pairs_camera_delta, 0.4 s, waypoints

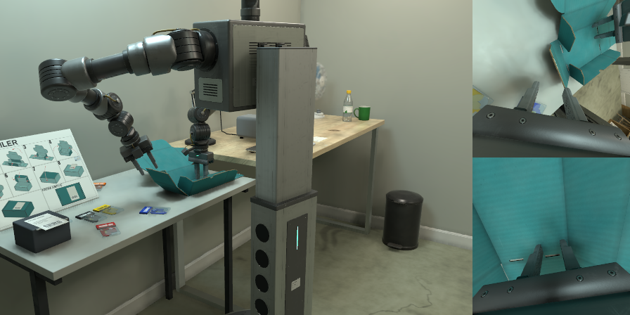R -156 90 1895, 1 97 25, -82 -14 56, 35. L -334 41 1603, 36 77 52, 89 -45 6, 47. Base. Camera 568, 0 -97 -25

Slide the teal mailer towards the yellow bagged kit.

R: position x=+2 y=+8 z=+1 rotation rx=-0.1 ry=+0.1 rz=-0.1 grip=+1 | L: position x=+19 y=+13 z=+27 rotation rx=-4.5 ry=-26.3 rz=-23.5 | base forward=+0 left=+0 turn_left=+0.0
